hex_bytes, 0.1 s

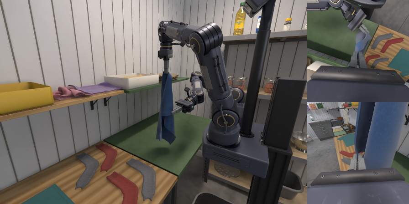R 114 287 809, -81 31 -50, -53 0 85, 3. L 75 53 861, 3 100 8, -34 9 -93, 5. Base. Camera 585, 0 27 96, 100 -1 0

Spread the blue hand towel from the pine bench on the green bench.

7F77EC7D181E7D57FDF9B7F98027FE8037FD7A4FFF800800800
